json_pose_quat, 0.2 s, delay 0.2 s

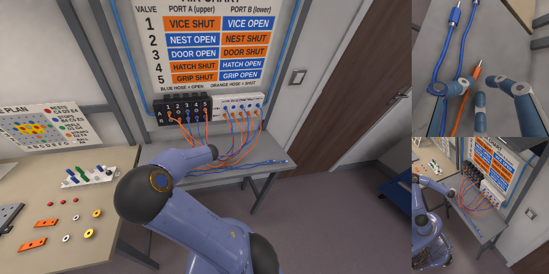R 489 196 30, 42 55 -72, 91 -24 35, 20, tips 0 -18 147, 16 9 147, -16 9 147. Base. Head -10 41. Camera 23 136 618, 74 -13 -66, -18 -98 0
{"arm": {"position": [0.489, 0.196, 0.030], "rotation": [0.072, -0.696, -0.612, -0.368], "gripper": 0.020, "thumb": [0.000, -0.018, 0.147], "index": [0.016, 0.009, 0.147], "middle": [-0.016, 0.009, 0.147]}, "base": [0.000, 0.000, 0.000], "head": [-0.176, 0.717]}

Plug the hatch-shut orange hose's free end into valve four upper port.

{"arm": {"position": [0.487, 0.192, 0.017], "rotation": [0.072, -0.697, -0.612, -0.367], "gripper": 0.021, "index": [0.015, 0.009, 0.147]}}
